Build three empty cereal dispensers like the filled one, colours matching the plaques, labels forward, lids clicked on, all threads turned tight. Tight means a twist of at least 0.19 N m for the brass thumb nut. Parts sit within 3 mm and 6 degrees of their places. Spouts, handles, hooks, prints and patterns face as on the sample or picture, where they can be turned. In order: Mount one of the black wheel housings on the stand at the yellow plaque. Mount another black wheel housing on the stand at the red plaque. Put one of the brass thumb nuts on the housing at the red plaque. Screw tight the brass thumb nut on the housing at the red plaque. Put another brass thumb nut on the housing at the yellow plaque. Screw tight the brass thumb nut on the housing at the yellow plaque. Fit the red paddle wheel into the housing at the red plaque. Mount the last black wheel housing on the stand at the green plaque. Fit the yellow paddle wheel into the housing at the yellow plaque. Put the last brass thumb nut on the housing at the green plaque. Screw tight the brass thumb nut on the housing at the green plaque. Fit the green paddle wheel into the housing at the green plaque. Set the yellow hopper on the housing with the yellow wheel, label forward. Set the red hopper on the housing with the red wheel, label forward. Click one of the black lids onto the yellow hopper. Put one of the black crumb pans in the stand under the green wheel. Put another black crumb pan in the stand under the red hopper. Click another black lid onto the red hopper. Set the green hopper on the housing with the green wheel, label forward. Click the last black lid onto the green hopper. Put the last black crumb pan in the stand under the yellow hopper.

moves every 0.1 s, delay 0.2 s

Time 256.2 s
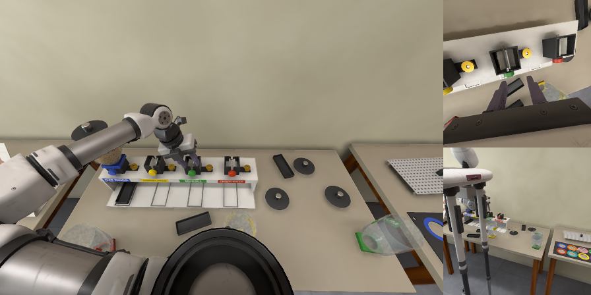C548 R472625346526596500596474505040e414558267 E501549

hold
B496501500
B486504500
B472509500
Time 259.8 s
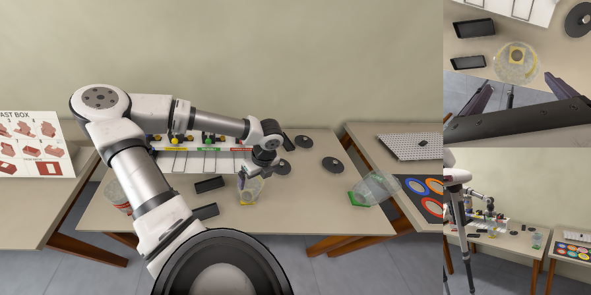C548 R532634335499600500589501545110e447549321 E501549

hold
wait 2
R500500501
hold
hold
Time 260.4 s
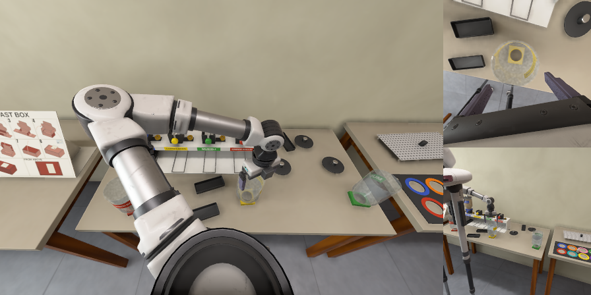C548 R532634335499600500589501545110e447549321 E501549

hold
R501507501
R501514502500499500500
R501520503
R499523504500499500500
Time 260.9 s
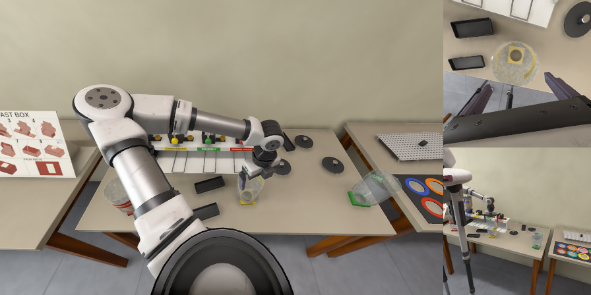C548 R532635335499600500589501545110e447550321 E501549

R496522508
R494519512
R493513513
R494508511
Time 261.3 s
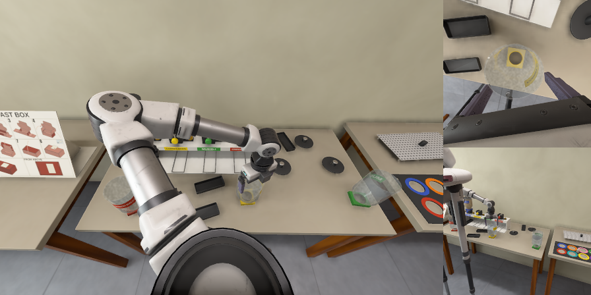C548 R531645338499600500588501547110e448556324 E501549

hold
hold
R500500500
R500500500500500500491
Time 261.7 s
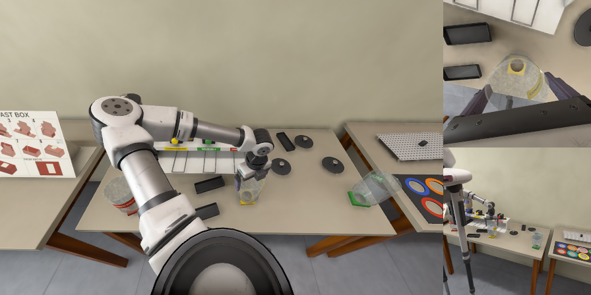C548 R529648342499600500588501547110e447557323 E501549

hold
hold
hold
hold
hold
